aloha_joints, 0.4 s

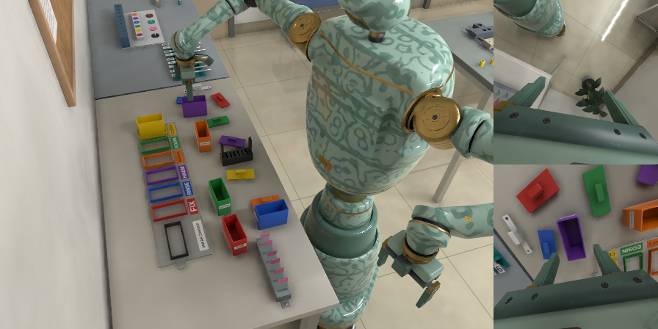R joints 54 97 -73 95 114 -76 40, 315 -592 110, 1 0 -100, 35 94 0, 65. L joints 48 104 -58 137 111 -85 61, 269 410 178, 1 -1 -100, 0 100 -1, 110. Torso joints 368. Base. Camera 822 631 1039, -37 -60 -71, -85 53 0
[0.836, 1.818, -1.018, 2.390, 1.936, -1.484, 1.070, 1.00, 0.936, 1.689, -1.280, 1.660, 1.984, -1.325, 0.706, 0.59, 0.368, 0.000, 0.000, 0.000]

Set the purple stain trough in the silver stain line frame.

[0.836, 1.818, -1.018, 2.390, 1.936, -1.484, 1.071, 1.00, 0.916, 1.714, -1.310, 1.677, 1.972, -1.263, 0.684, 0.59, 0.368, 0.000, 0.000, 0.000]
